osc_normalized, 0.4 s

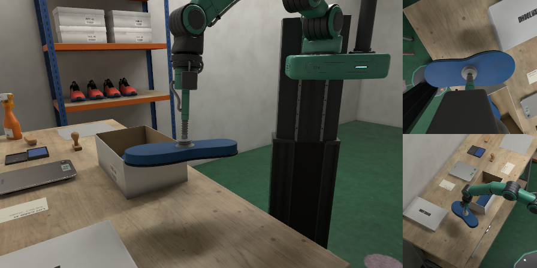R 544 -372 170, 16 -3 -99, 41 -91 9, 0. Camera 1112 -212 370, -94 -20 -28, -20 98 -3

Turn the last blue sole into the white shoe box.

[-0.323, -0.301, 0.002, -0.001, 0.006, -0.471, 1.00]
